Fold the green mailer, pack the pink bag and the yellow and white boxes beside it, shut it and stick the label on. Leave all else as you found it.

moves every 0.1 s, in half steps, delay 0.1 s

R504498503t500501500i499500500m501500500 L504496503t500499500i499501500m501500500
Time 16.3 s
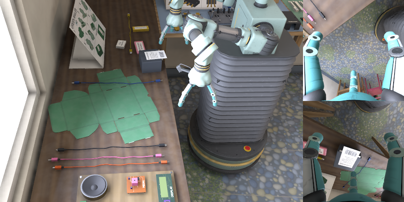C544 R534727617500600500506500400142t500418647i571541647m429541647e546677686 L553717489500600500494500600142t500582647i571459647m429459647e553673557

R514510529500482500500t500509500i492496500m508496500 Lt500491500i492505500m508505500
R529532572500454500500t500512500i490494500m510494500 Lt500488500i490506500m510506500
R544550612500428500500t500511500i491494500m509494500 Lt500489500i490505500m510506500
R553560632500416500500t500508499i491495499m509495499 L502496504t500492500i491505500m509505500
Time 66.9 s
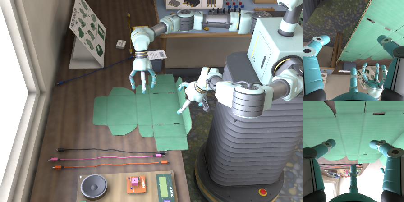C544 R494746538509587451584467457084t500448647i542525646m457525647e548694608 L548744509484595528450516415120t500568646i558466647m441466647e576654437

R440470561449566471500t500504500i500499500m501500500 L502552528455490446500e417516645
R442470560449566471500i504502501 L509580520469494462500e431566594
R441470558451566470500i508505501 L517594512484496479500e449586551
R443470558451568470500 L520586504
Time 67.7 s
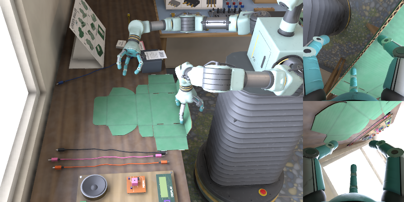C544 R473737557478547415521417449080t500452647i542524646m459524647e556711625 L551764513514599501459507409120t500568646i558466647m441466647e562666457

R467610511482524491500
R483602497
R495562494
hold
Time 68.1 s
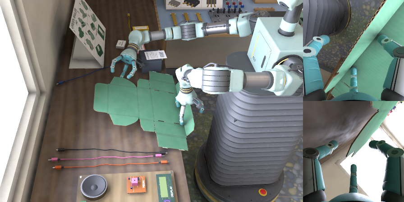C544 R467753559468539414509411456080t500452647i542524646m459524647e556719617 L551766513514599502459507409119t500568646i558466647m442466647e562667457

R505500497 Lm499500500
hold
hold
hold
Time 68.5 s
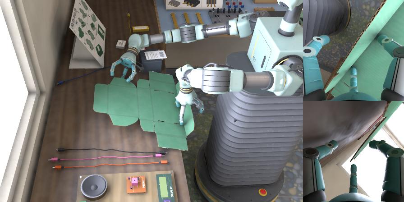C544 R467754559468539414509411456080t500452647i542524646m459524647e556719616 L551766513513599501459507409120t500568646i558466647m441466646e562667457

hold
hold
R505494497 Lm499500500
hold
hold
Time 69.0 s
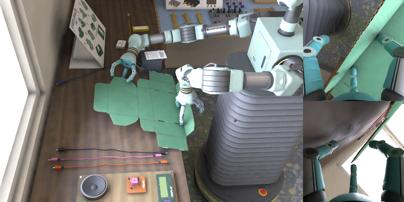C544 R467754559468539414509411456080t500452647i542524646m459524647e556719616 L551766513513599501459507409120t500568646i558466647m441466646e562667457

hold
L502498499
L502496499
Lm498499501
R506496495
R512498479
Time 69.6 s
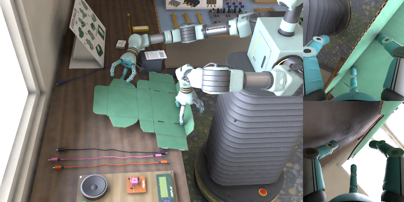C544 R467754559468539414509411456080t500452647i542524646m459524647e556719616 L551765513513599502459507409120t500568646i558466647m442466647e562667457

R520500462
R526504448 Lm498499499
R527504445 L502498499
R521502459 L502488499498500501500
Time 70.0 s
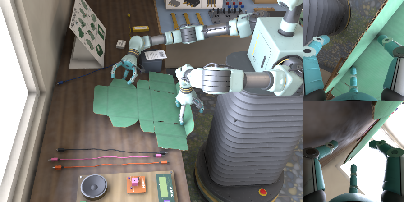C544 R469755553468539414509411456080t500452647i542524646m459524647e557722618 L551765513514599502459507409120t500568646i558466647m442466647e562667457

L495478498499500503500
L467480496499500512500m497500499
L442490494498500519500m500501500
Rt500501499 L432506492497500521500
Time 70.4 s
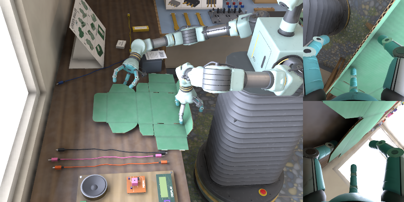C544 R471755549468539414509411456080t500452647i542524646m459524647e558723618 L548763513510599501459505409121t500568646i558466647m440466646e562665457

L439518493498500519500
L462528494m501500500
L483532497
L496526497
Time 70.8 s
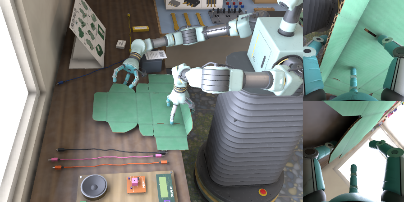C544 R471755549468539414509411456080t500452646i542524646m459524647e558723618 L538766512500600501458501409119t500568646i558466647m443464646e561668458

R503496496
Lm497503501
Lt500499501m496503501
Rt500501501 Lm495503501
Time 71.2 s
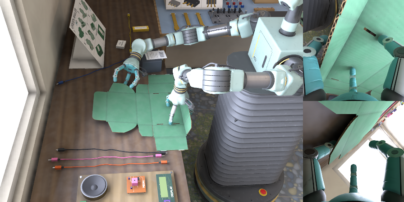C544 R471755549468539414509411456080t500451646i542524646m459524647e558723617 L538766512498600500459499409119t500569646i558466647m444464646e561668458

hold
Lm494504501
Rt500502500 L500522496499500494500
R496500497 Lm493504501
R495502498 Lt500498501
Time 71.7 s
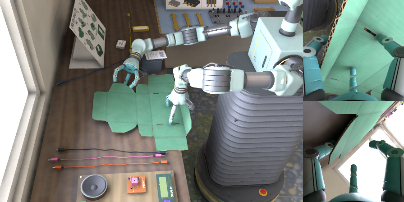C544 R471755549468539414509411456080t500452647i542524646m459524647e557723617 L538766512497600501459499409119t500569646i558466647m444465646e561668458

Lm492505501
hold
Lm492505500
Lt500498501
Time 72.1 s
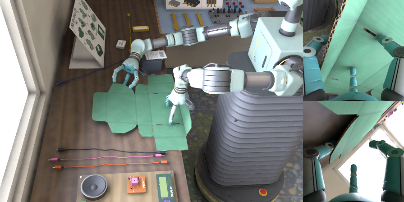C544 R470755549468539414509411456080t500452647i542524646m459524647e557723616 L537766512497600501458499409120t500568646i558466647m441465647e561668458

hold
R504492500501494506500
R513470499504478522500t500501499
R523448498508462540500 Lm499503500
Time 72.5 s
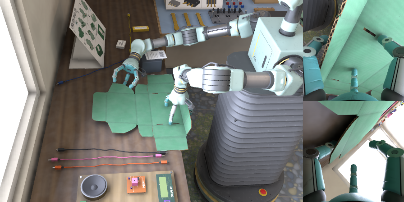C544 R471754549469538413515411456080t500452647i542524646m459524647e557722616 L537766512497600500459498409123t500568647i558466647m436467646e561668458

R534432502509452553500 Lm501503501
R545430506507448558500 Lm502503501
R555432510506446559500 Lm503503501
R565438512504448560500t500503500 Lt500498501i498501500m505501501
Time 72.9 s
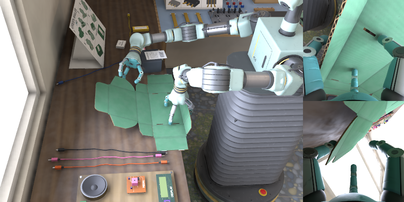C544 R478743549484535408553424462081t500451646i542524646m459524647e556718619 L537766512497600499459498409123t500568647i558466647m436467646e561667459

R574444512504454556500 Lt500494501i493504501m511502502
R582454510503460554500 Lt500490501i489507501m516505503
R588462510501466550500t500504500 Lt500492501i492505501m514505503
R592472508500468548500e537522560 Lt500494501i497502500m510505502
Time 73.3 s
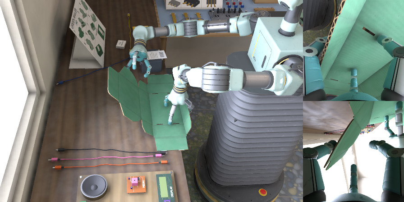C544 R491735552495534406582448477081t500450646i542524646m459524647e560717630 L536766512497600499460498409113t500566646i550471648m439466646e561667458

R591486506501468546500t500505501 Li501499500m508504502
R585502502502468543500 Lt500496500i502498499m507503501
R573524495503466539500 Li502498499
R560542487504468536500t500504500
